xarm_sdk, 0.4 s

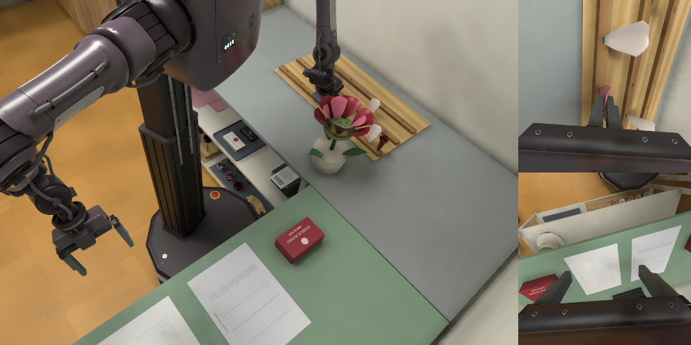R 70 -450 959, 42 0 -91, 42 89 19, 110. L 265 485 828, 19 48 -85, 31 79 52, 4. Base. Camera 510 -612 1822, -25 54 -81, 85 52 8
right.set_servo_cartesian([70.3, -449.8, 959.1, 168.0, 21.9, 150.0])
right.set_gripper_position(850)
left.set_servo_cartesian([264.7, 485.3, 828.0, 148.6, 0.0, 158.4])
left.set_gripper_position(33)
base.move(0.0, 0.0, 0.0)

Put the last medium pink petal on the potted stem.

right.set_servo_cartesian([70.3, -449.8, 959.0, 168.1, 21.9, 150.0])
left.set_servo_cartesian([265.2, 485.0, 836.9, 148.7, 0.0, 158.4])
left.set_gripper_position(2)
